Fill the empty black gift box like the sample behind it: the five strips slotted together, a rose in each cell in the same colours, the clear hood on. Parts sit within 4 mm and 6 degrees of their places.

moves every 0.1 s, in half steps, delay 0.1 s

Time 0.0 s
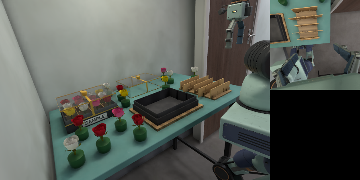C521 R619529440500600499575500567138e656460361

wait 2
R497500497500498500500e494496496
R494500494500492500500e485488488
R490500491501488497500e475480484
R487502488501484497500e465474479
R481504483499480498500e453468477
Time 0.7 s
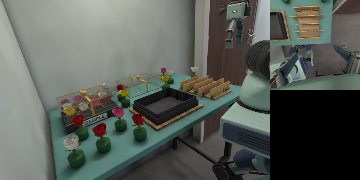C521 R617529438501600500569499573138e651456357

R477510483499476496500e441464477
R474518482497474497500e430462479
R474528482495472498500e422462484
R476538481493470498500e412462492
R475550479491468499500e403464503
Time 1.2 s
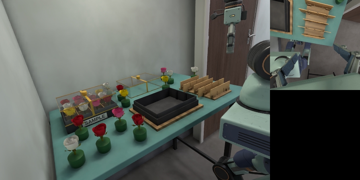C521 R610535433504600497548501588138e631446353

R478560480487468500500e402468517
R484572478485470501500e403474531
R488574485486470503500e409482544
R488542519494464502500e420490548
R481504564506458498500e436496547
